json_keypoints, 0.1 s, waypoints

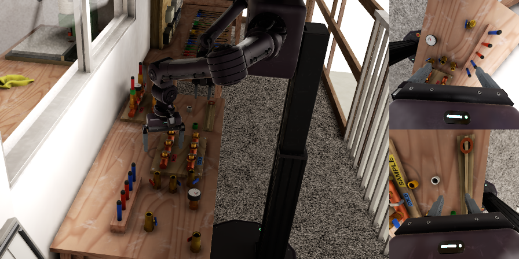R 296 -384 108, 1 0 -100, -100 -1 -1, 52. L 378 319 255, 0 0 -100, 94 34 0, 110. Base. Camera 188 1592 1097, 6 -86 -51, -99 -10 6
{"right": {"points": [295.1, -384.6, 228.1, 331.9, -383.9, 108.4, 259.8, -384.3, 107.9]}, "left": {"points": [378.4, 319.2, 375.1, 439.2, 341.4, 255.0, 317.0, 297.0, 255.2]}, "base": [0.0, 0.0, 0.000]}

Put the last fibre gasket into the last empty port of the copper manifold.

{"right": {"points": [285.4, -411.1, 224.1, 321.5, -410.4, 104.1, 249.3, -410.6, 104.2]}, "left": {"points": [378.5, 319.4, 375.0, 439.2, 341.9, 254.9, 317.2, 297.0, 255.2]}}
